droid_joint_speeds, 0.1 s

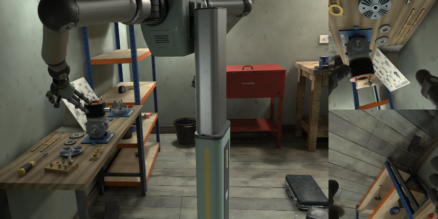R joints 85 137 -121 104 -45 7 6, 94 -634 202, 27 5 -96, 62 76 21, 117, tips 0 -68 145, 23 67 147, 0 67 147, -23 67 147. L joints 88 82 -120 126 -19 -6 -43, 472 233 293, 46 -54 -71, 88 38 28, 85, tips 0 52 145, 23 -103 129, 0 -51 147, -23 -102 129. Torso joints 922. Base. Camera -412 1237 596, 37 -89 -27, -93 -37 -5

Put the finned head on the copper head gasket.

[0.00, 0.00, 0.00, 0.00, 0.00, 0.00, 0.00, 0.07, 0.000, 0.000, 0.000, 0.000, 0.000, 0.000, 0.000, 0.000, 0.000, 0.000, 0.000, 0.000, 0.00, 0.00, 0.00, 0.00, 0.00, 0.00, 0.00, 0.32, 0.000, 0.000, 0.000, 0.000, 0.000, 0.000, 0.000, 0.000, 0.000, 0.000, 0.000, 0.000, 0.000, 0.004, 0.013, -0.50]
